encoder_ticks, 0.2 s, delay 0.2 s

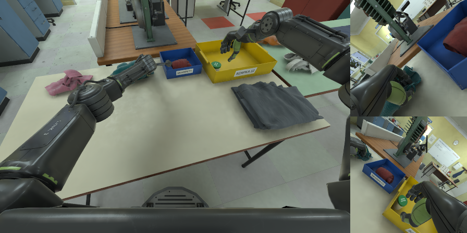R joints 93 40 -90 65 89 -46 4, 692 -238 174, 16 8 -98, 91 37 18, 40, tips 15 19 124, 21 74 125, 4 75 125, -13 75 122, -27 77 109. L joints 74 6 -80 32 24 -51 64, 763 160 18, 25 16 -95, -92 -25 -29, 11, tips 17 -38 122, 21 -63 125, 4 -65 125, -12 -62 122, -28 -62 109. Torso joints 337. Base. Head 0 54. Camera 96 -2 516, 59 0 -81, 0 -100 0
3110,2505,1029,2786,3060,1525,2091,40,15,19,124,21,74,125,4,75,125,-13,75,122,-27,77,109,2886,2111,1138,2418,2321,1473,2773,11,17,-38,122,21,-63,125,4,-65,125,-12,-62,122,-28,-62,109,337,0,0,2048,2049,2663

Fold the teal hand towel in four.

3111,2507,1029,2790,3059,1525,2093,40,15,19,124,21,74,125,4,75,125,-13,75,122,-27,77,109,2885,2228,1138,2653,2264,1413,2839,0,17,-48,119,21,-54,122,4,-61,124,-12,-59,121,-28,-61,109,337,0,0,2048,2049,2663
